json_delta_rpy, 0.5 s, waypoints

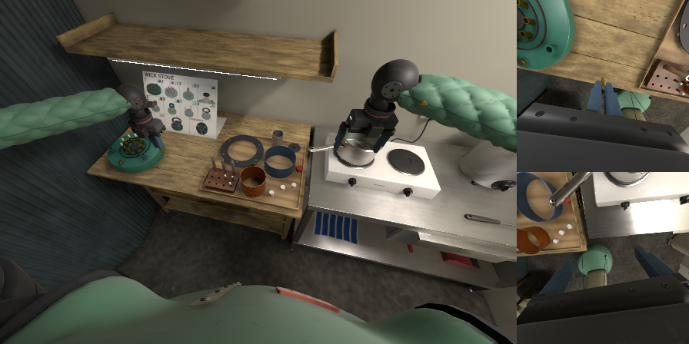R 586 -258 1124, 0 0 -100, 0 -100 0, 110. L 664 468 993, 0 0 -100, -14 -99 0, 7. Base. Camera 136 8 1557, 60 5 -80, 9 -100 0

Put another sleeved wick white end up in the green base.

{"right": {"position": {"x": 0.1, "y": 0.2, "z": 0.2}}, "left": {"position": {"x": 49.4, "y": 188.0, "z": -1.0}, "rotation": {"roll": 0.2, "pitch": -0.2, "yaw": 0.0}, "grip": 0.00}}
